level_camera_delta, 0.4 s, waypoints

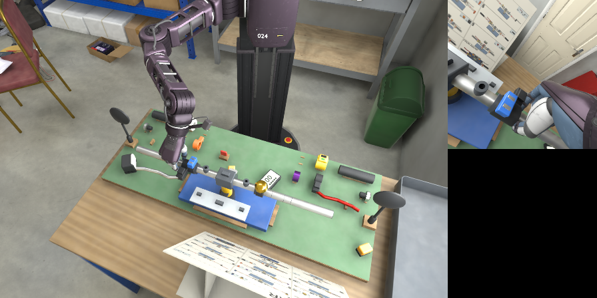R -162 723 480, 8 99 11, -48 14 -86, 11, tips 8 19 104, 13 50 104, 6 37 53, -9 36 47, -19 35 43. Base. Camera 1725, -4 80 59, 100 5 0

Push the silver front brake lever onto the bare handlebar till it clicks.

R495484496499486498505t500496500i500504501m500500501r500500501l500500501
